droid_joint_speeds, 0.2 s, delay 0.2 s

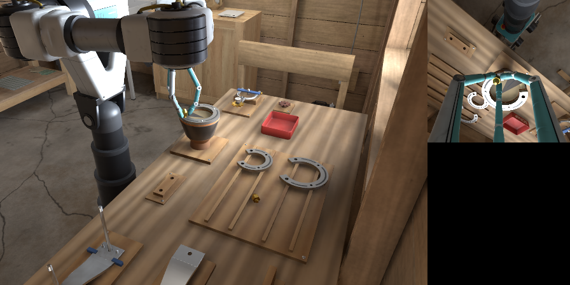R joints 96 0 -93 122 -92 91 -158, 235 101 137, 13 -4 -99, -16 98 -6, 15, tips 0 -15 199, 9 5 197, -14 9 199. Torso joints 400. Camera 754 -690 630, -39 75 -54, 89 46 1

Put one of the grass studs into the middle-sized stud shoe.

[-0.09, 0.20, 0.05, 0.03, 0.00, -0.13, 1.89, 1.00, 0.000, 0.000, 0.000, 0.000, 0.000, 0.000, 0.000, 0.000, 0.000, 0.000]
